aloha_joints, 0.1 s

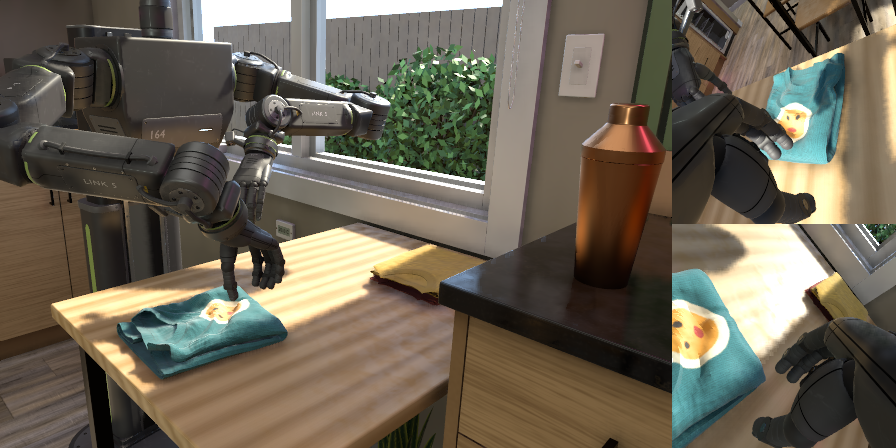R joints 72 48 -81 82 114 -69 -72, 520 -190 113, 0 0 -100, -13 99 0, 41, tips 12 13 105, 18 66 105, 3 66 105, -11 67 102, -24 68 92. L joints 73 34 -89 135 50 -65 43, 337 -27 150, -1 0 -100, -46 89 0, 41, tips 13 -13 104, 18 -66 105, 3 -66 105, -11 -66 102, -23 -68 92. Torso joints 703. Base. Camera 1067 -666 421, -60 75 -28, 78 63 2
[1.272, 0.594, -1.549, 2.364, 0.879, -1.137, 0.743, 0.50, 0.013, -0.013, 0.104, 0.018, -0.066, 0.105, 0.003, -0.066, 0.105, -0.011, -0.066, 0.102, -0.023, -0.068, 0.092, 1.253, 0.845, -1.409, 1.439, 1.985, -1.210, -1.258, 0.50, 0.012, 0.013, 0.105, 0.018, 0.066, 0.105, 0.003, 0.066, 0.105, -0.011, 0.067, 0.102, -0.024, 0.068, 0.092, 0.703, 0.000, 0.000, 0.000]

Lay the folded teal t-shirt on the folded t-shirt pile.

[1.267, 0.569, -1.560, 2.320, 0.880, -1.100, 0.692, 0.52, 0.013, -0.012, 0.104, 0.018, -0.067, 0.105, 0.003, -0.067, 0.105, -0.011, -0.067, 0.102, -0.023, -0.069, 0.092, 1.247, 0.855, -1.414, 1.489, 1.957, -1.158, -1.196, 0.52, 0.012, 0.012, 0.105, 0.018, 0.067, 0.105, 0.003, 0.067, 0.105, -0.011, 0.067, 0.102, -0.023, 0.069, 0.092, 0.703, 0.000, 0.000, 0.000]
